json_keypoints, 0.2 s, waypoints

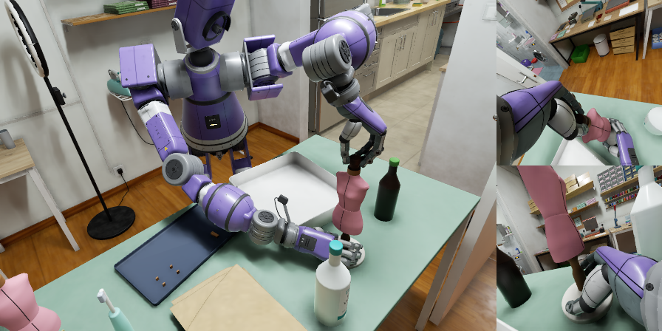R 538 299 32, -23 82 -52, 88 40 25, 63, tips 16 9 124, 21 87 125, 4 87 125, -13 88 122. L 547 295 296, -4 -17 -98, -22 -96 18, 18, tips 16 -30 124, 21 -63 125, 4 -63 125, -13 -59 122. Base. Camera 1063 21 661, -83 7 -55, 15 99 -9
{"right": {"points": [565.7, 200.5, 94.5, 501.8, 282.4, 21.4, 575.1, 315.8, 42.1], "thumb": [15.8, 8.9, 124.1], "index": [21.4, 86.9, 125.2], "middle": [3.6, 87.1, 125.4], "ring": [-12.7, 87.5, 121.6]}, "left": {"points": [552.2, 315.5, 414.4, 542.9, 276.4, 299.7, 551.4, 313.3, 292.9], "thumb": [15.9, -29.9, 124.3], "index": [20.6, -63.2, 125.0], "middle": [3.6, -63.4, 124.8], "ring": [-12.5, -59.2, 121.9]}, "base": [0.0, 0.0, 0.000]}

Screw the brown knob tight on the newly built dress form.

{"right": {"points": [564.2, 198.9, 86.8, 500.3, 279.5, 11.3, 576.4, 314.4, 34.0], "thumb": [-2.9, 5.7, 121.8], "index": [21.4, 87.1, 125.2], "middle": [3.6, 87.3, 125.5], "ring": [-13.3, 87.2, 121.8]}, "left": {"points": [562.4, 309.7, 413.4, 539.7, 285.9, 297.4, 555.7, 302.9, 293.2], "thumb": [14.1, -35.8, 122.3], "index": [20.4, -60.0, 124.1], "middle": [3.7, -62.3, 124.4], "ring": [-12.5, -59.9, 121.9]}, "base": [0.0, -0.1, 0.000]}
